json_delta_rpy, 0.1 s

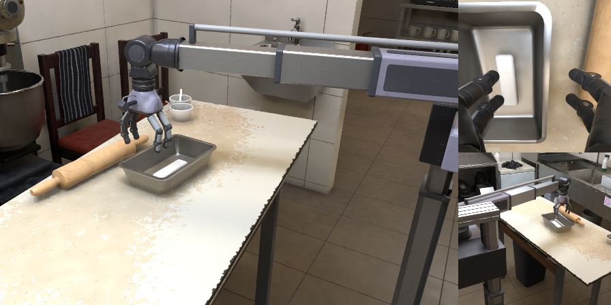R 310 -849 875, 0 0 -100, -2 -100 0, 86, tips 18 -51 146, 18 51 147, -18 50 147, -18 -51 146. Camera 1195 -129 1380, -80 -42 -43, -48 88 4

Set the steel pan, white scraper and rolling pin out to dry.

{"arm": {"position": {"x": 10.6, "y": -20.2, "z": 0.0}, "grip": 0.75}}
